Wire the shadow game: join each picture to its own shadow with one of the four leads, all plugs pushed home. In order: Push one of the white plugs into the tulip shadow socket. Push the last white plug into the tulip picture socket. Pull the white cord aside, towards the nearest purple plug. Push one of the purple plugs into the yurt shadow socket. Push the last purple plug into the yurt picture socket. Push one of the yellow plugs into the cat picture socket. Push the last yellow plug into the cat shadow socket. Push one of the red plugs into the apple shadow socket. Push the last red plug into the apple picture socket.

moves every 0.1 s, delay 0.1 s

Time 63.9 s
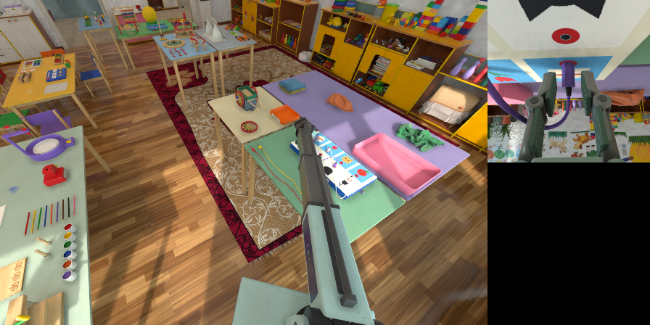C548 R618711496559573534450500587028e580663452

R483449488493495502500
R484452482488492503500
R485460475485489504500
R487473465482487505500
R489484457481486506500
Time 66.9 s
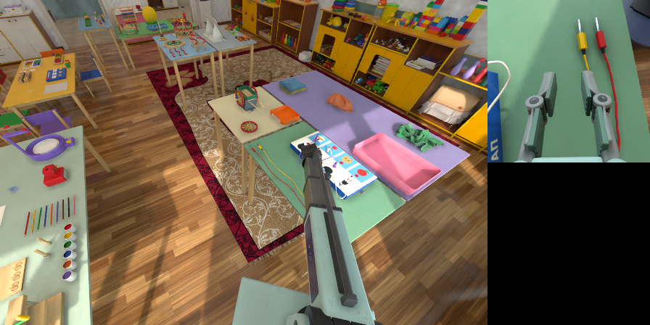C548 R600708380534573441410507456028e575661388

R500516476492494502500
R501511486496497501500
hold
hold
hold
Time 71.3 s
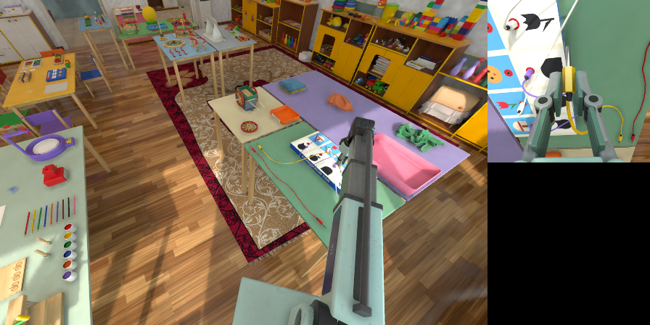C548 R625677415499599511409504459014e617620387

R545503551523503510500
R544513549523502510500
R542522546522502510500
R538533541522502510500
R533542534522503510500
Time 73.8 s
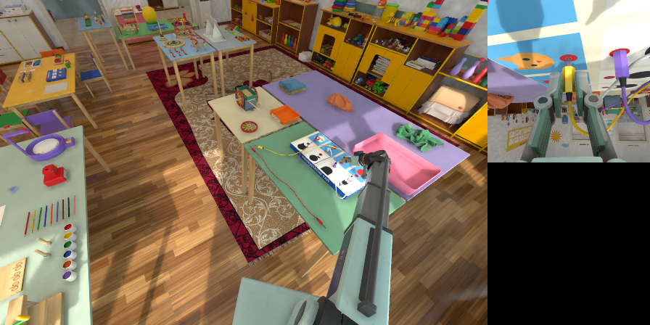C548 R652712445477573564406500467014e651665389

R500517500
R500518500
hold
R499511501
hold
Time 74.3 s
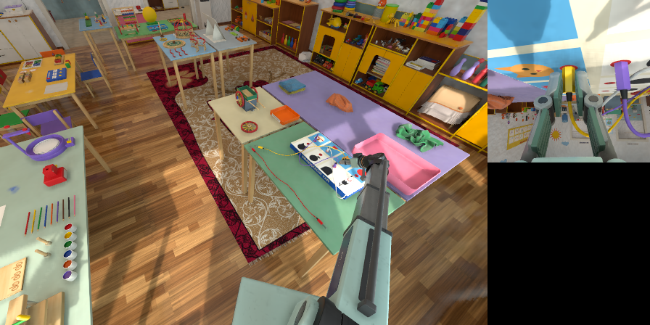C548 R653715446477572566406500467014e652668389

hold
R500506501
R500502501498499500514
R500501501
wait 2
R500498500
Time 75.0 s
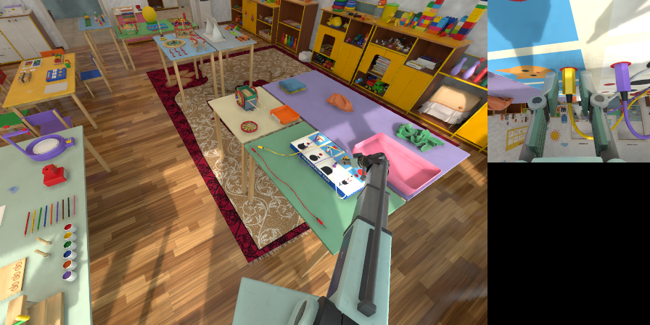C548 R652715445477573564406500466028e651667389

R500495498
R501490495
R503479491499501500500
R505468487
R506457483498503502500
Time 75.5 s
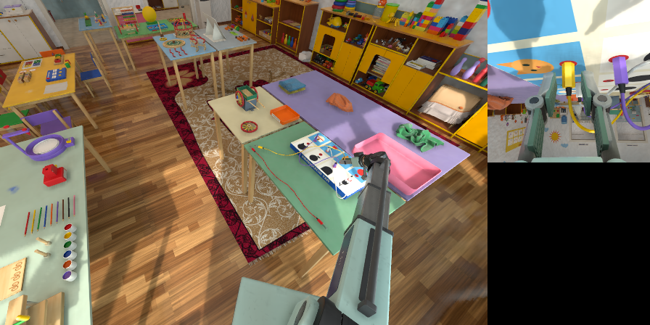C548 R653711443477573564406500467028e652662387

R505450482496506505500
R501452485493510508500
R495457491491513511500
R484468499489516513500
R475478505488517513500
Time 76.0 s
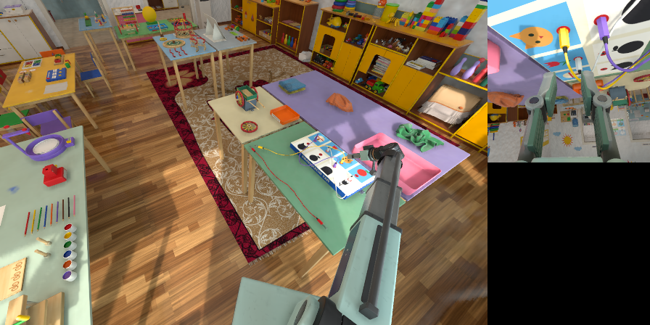C548 R653692438477576561403488478028e651644384

R466487511488517513500
R462493514488517514500
R460497517489517514500
R459499518489517514500
R458501518488517514500
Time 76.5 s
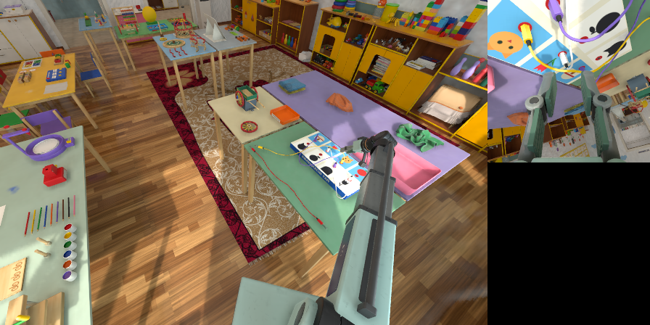C548 R639688443476581553405468505028e638639393

R459503517488517514500
R459504517488517514500
R459504517488517514500
R459505517488517514500
R459505518488517514500
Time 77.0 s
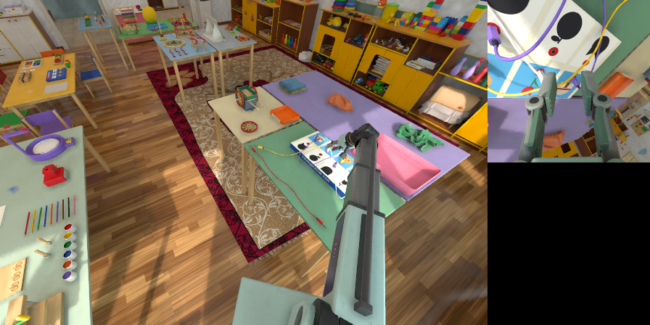C548 R622689450471584545418454534028e626638403

R459506518488517514500
R459507518488517514500
R459507518489517514500
R459507518489517514500
R460507517488517514500
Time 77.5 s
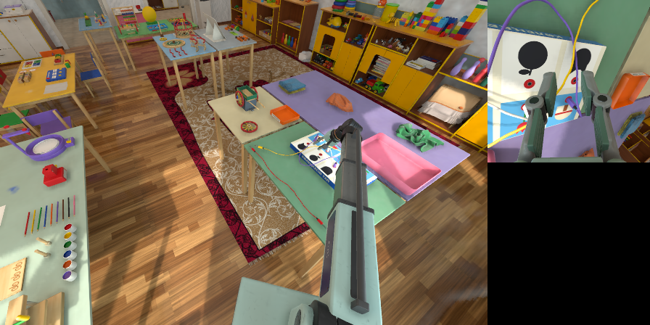C548 R606692457465585539439448560028e615641413

R459508517488517514500
R460508518488517514500
R459509518488517514500
R460509518488517514500
R460510518488517514500
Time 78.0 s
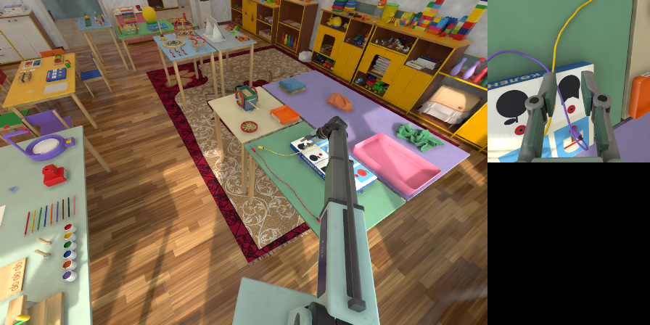C548 R589695465457584534467450580028e605645423

R460510518488517514500
R460510518488517514500
R460510518489517514500
R460511517489517514500
R460512517489517514500
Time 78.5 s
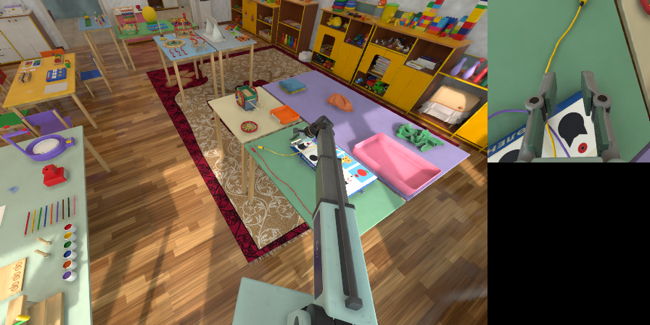C548 R573699472449580532497461592028e594650431

R461513518488517514500
R461513518488517514500
R461513518488517514500
R462515517488517514500
R462517517489517514500
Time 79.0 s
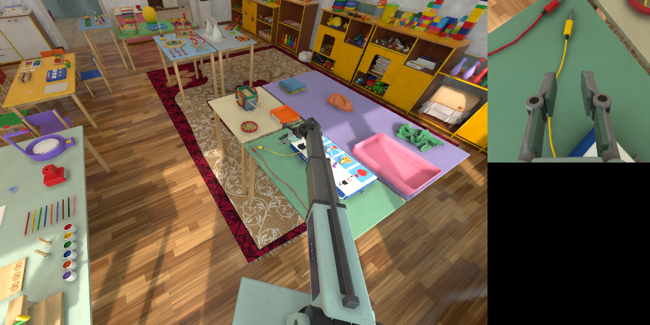C548 R557704479441574532526479594028e584658437

R464519517489516513500
R467520516490515511500
R473518513493511509500
R481516509495507506500
R489510505
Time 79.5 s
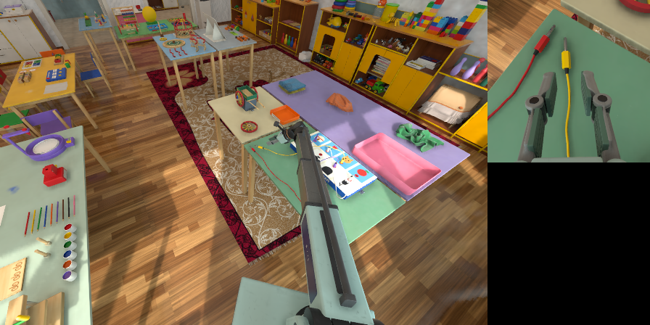C548 R543712486436569535547498588028e575668442

R495505502
hold
hold
hold
R496506502500499500500
R492512504500497500500
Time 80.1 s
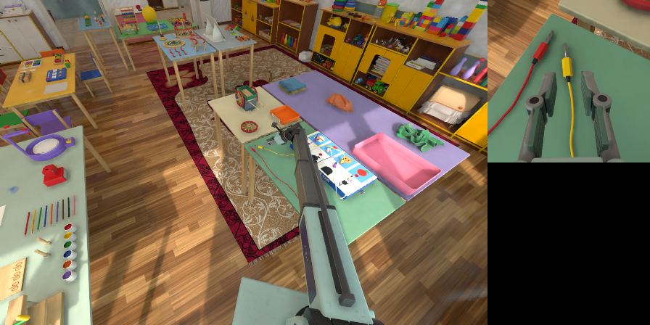C548 R541714487436568535548500588028e574669443

R486521507500495500500
R483527508500495500500
R483529507500496500500
R486525506
R490518504
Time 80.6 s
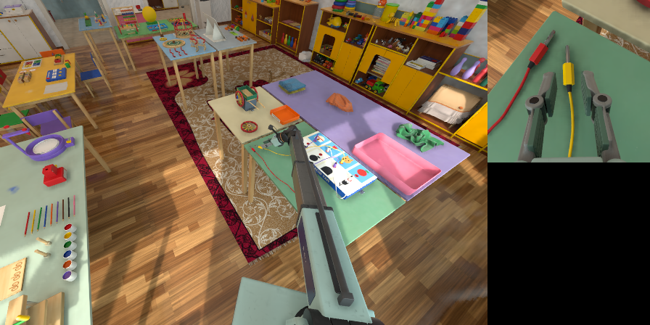C548 R536723489434568531543500590028e570678448

R494511503
R497506501
hold
hold
R500500500500500500472
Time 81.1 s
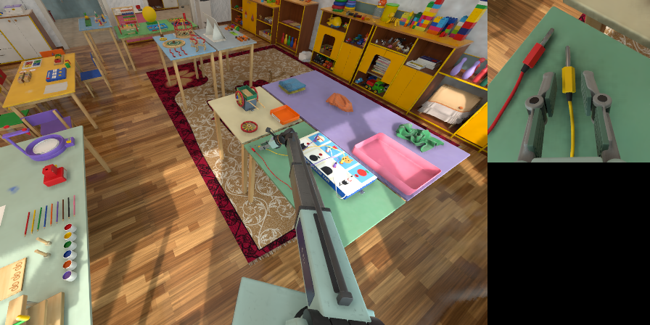C548 R534727490434568531543500590028e569681449

hold
hold
hold
hold
hold
hold
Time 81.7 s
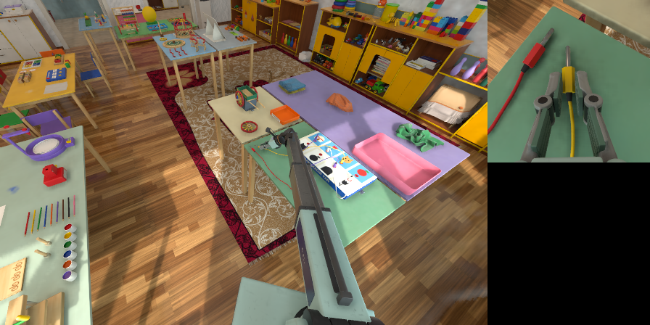C548 R534727490434568531543500590014e569681449

hold
R502496499
R505490499500499499500
R510482498499499495500
R516476497498498491500
R522473498496498486500
R527473500495497482500
